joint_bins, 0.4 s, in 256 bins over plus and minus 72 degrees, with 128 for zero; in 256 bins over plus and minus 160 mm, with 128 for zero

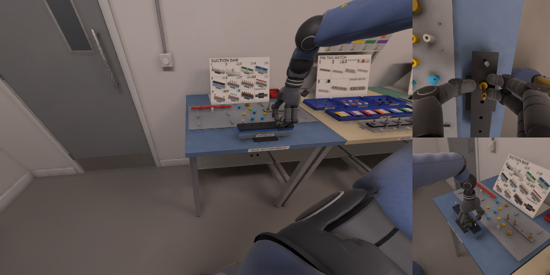R joints 9 128 -14 124 -66 29 -36, 467 -623 58, 0 0 -100, -93 38 0, 19, tips 0 -22 159, 15 20 160, -15 20 160. Torso joints 458. Base. Camera 128 -48 427, 69 -36 -63, -47 -88 0

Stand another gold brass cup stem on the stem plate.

130 132 130 126 126 134 126 32 128 129 127 128 126 128 128 125 128 128 128 128 128
